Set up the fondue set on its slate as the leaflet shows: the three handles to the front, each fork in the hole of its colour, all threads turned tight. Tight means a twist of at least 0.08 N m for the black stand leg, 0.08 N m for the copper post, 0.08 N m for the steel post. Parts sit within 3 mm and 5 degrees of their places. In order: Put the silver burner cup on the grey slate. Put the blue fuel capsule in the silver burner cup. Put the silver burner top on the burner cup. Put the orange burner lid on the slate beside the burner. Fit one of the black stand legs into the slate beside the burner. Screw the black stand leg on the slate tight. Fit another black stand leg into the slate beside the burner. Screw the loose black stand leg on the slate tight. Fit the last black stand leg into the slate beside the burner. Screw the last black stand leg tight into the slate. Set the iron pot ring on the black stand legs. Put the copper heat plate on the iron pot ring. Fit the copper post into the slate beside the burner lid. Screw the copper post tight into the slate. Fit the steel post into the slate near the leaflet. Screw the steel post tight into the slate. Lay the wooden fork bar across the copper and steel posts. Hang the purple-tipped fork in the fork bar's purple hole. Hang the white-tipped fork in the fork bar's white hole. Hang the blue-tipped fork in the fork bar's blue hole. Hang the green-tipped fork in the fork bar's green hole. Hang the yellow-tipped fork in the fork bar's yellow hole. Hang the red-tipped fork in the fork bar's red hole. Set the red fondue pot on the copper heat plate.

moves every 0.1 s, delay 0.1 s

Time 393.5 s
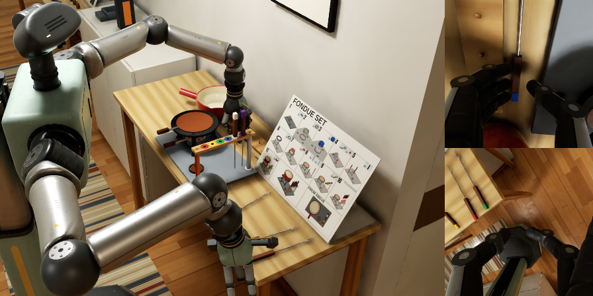C536 R510730454520594528500528404020t500480645i523598633m500518646r477603629e431666402 L509767655503600501413503450020t500520644i523482647m500482646r477482647e437671664

L499518501
L499515501
L499510501
L498506500
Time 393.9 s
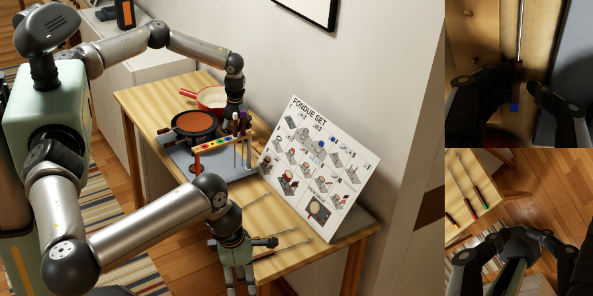C536 R510730454520594528500528404020t500480645i523598633m500518646r477603629e431666402 L509773655502600501413503450020t500520644i523482647m500482646r477482647e438674663

L497504499
L497504499
L497504500
L498504500
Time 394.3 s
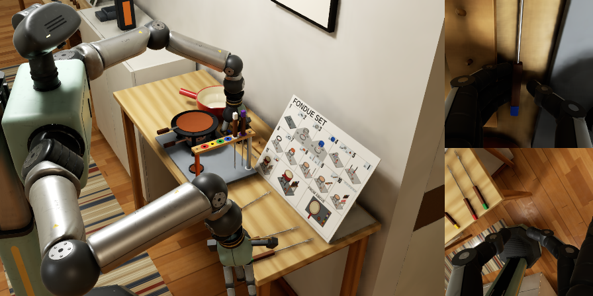C536 R509730454520594528500528404020t500480645i523598633m500518646r477603629e431666402 L508775655503600501413503450020t500520644i523482647m500482646r477482647e438675663

hold
L499503501
Lt500501501
hold
Lt500500501i500502500m500501500r500502500
Lt500497501i500505500m500504500r500505500
Lt500496501r500505500
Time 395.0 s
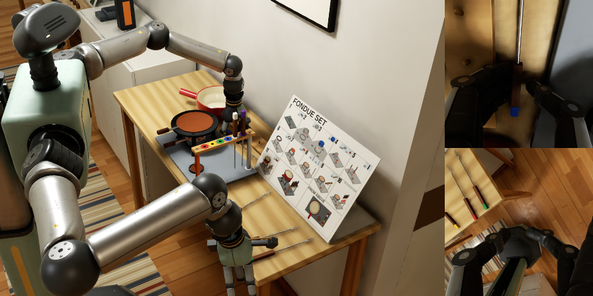C536 R509730454520594528500528404020t500480645i523598633m500518646r477603629e431666402 L508775655502600501413502450019t500519644i523482647m500482646r477483647e438675663

Li500505500m500504500r500505500
Lt500495500i500505500m500504500r500505500
Lt500494500i500505500m500504500r500505500
Lt500499500i500505500m500504501r500506500
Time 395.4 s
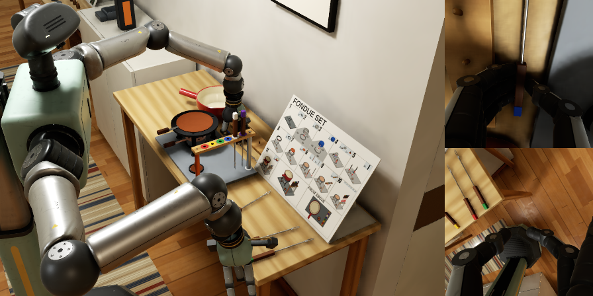C536 R509730454520594528500528404020t500480645i523598633m500518646r477603629e431666402 L508775654502600501413502450012t500517645i523488647m500487646r477488647e438675663

Li500500499m500504500r500500499
Lt500499499i500500499m500505500r500500499
Lt500496499i500502499m500501499r500503499
Lt500493498i500505499m500502499r500505499
Lt500489496i500506498m500503498r500506498
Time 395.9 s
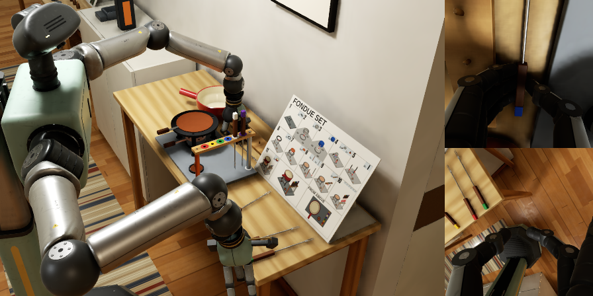C536 R509730454520594528500528404020t500480645i523598633m500518646r477603629e431666402 L508775655502600501413502450010t500517646i523489647m500490647r477489647e438675663

L500503501t500488496i500506498m500505498r500506498
L500498501t500489496
L500491501
L499483501
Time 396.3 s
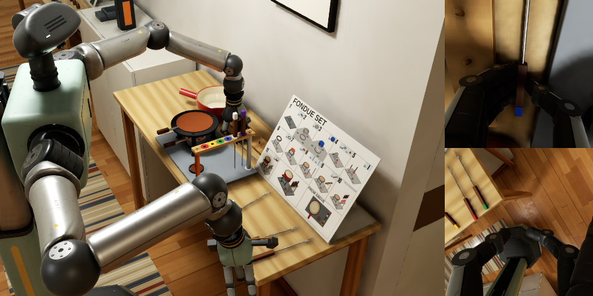C536 R510730454520594528500528404020t500480645i523598633m500518646r477603629e431666402 L508774655502600501413502450009t500516645i523490647m500490647r477490647e438675663

L498477502
L496468506e498478500
L492460514
L484462528
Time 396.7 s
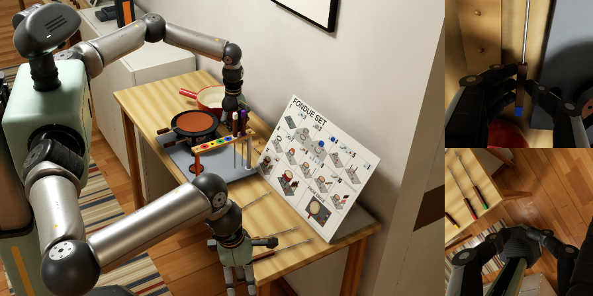C536 R510730454520594528500528404020t500480645i523598633m500518646r477603629e431666402 L507764656503600501413503450009t500516645i523490647m500490647r477490647e435669665

L477468541e479477512
L474475547500500500500e478477511
L475478546
L480484537
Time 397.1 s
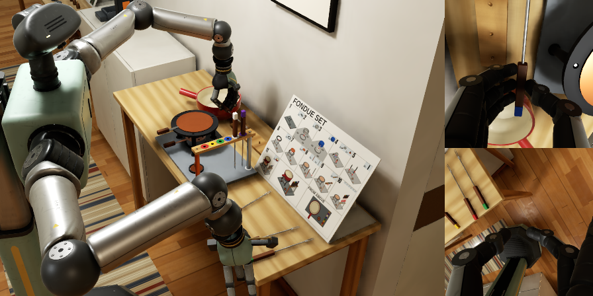C536 R509730454520594528500528404020t500480645i523598633m500518646r477603629e431666402 L497748673503600501413503450009t500516645i523490647m500490647r477490647e424661672

L486490526
L492496514
hold
hold
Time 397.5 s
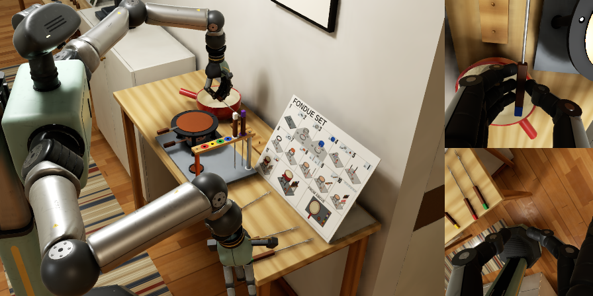C536 R510730454520594528500528404020t500480645i523598633m500518646r477603629e431666402 L492744682503600501413503450009t500516645i523490647m500490647r477490647e418659675

hold
B499499504
B497495517
B493491534
